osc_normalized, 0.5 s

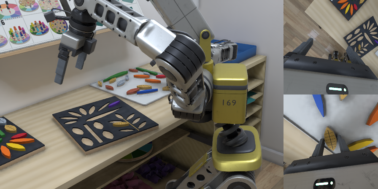R 225 -496 23, 0 0 -100, 43 -90 0, 43. L 365 319 386, 40 -2 -91, -5 -100 0, 110. Base. Camera -46 1120 668, 24 -89 -38, -97 -23 -7

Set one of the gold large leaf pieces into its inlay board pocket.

[0.004, 0.000, 0.039, 0.000, 0.000, 0.000, 0.53, 0.000, 0.000, 0.000, 0.000, 0.000, 0.000, -1.00, 0.000, 0.000, 0.000]
